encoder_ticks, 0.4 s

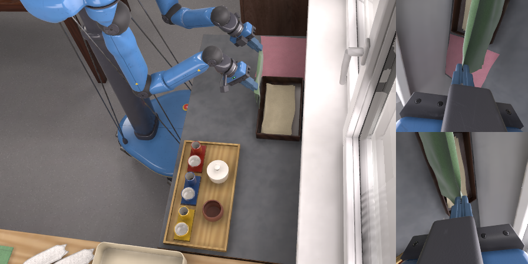R joints -9 -5 127 -5 -82 -82, 516 -169 175, 64 0 -77, 77 -1 64, 2. L joints -32 3 118 -20 -86 -63, 518 31 175, 64 0 -77, -77 0 -64, 2. Torso joints 641. Base. Camera 645 -1162 1479, -20 50 -84, 98 16 -14
1948,1993,3489,1986,1115,1114,2,1683,2083,3389,1822,1069,1335,2,641,0,0,2048

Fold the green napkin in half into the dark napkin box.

2068,2051,3415,2060,1151,1006,3,1642,2185,3249,1791,1112,1382,4,641,0,0,2048
